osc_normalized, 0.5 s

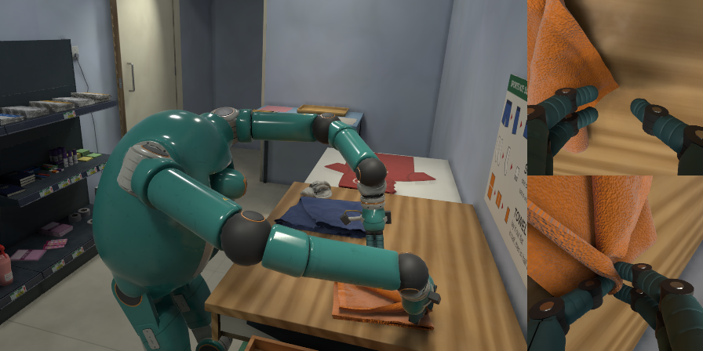R 670 -142 897, 25 67 -70, 25 66 71, 0, tips 0 -9 145, 12 6 147, -12 4 147. L 560 -7 915, 16 -8 -98, -5 100 -9, 30, tips 0 23 145, 12 -24 146, -12 -24 146. Base. Camera 544 -1020 1476, -26 91 -33, 96 29 3

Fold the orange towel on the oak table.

[0.000, 0.000, 0.000, 0.000, 0.000, 0.000, 1.00, 0.000, 0.000, 0.000, 0.000, 0.000, 0.000, 0.000, 0.000, 0.000, 0.013, -0.035, -0.092, -0.025, 0.103, -0.124, 0.52, 0.000, 0.014, 0.004, 0.000, -0.010, 0.004, 0.000, -0.013, 0.004, 0.000, 0.000, 0.000]
